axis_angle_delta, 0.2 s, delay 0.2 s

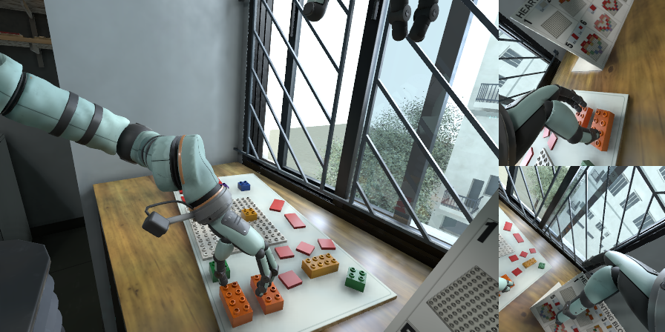R 470 -171 402, 0 0 -100, 100 0 0, 81, tips 13 -10 103, 18 89 104, 3 90 105. L 444 -51 63, 0 0 -100, -78 63 0, 43, tips 13 -11 104, 20 -67 105, 5 -67 105. Camera 296 -316 356, 47 82 -33, 88 -48 5

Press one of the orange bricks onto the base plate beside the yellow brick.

right rotation: -0.49 -0.87 0.00 0.1; thumb: 0.0 0.0 0.0
left position: -0.4 0.4 -0.2; rotation: 0.00 -0.01 1.00 16.5; thumb: 0.0 0.0 0.0; index: 0.0 0.0 0.0; middle: 0.0 0.0 0.0
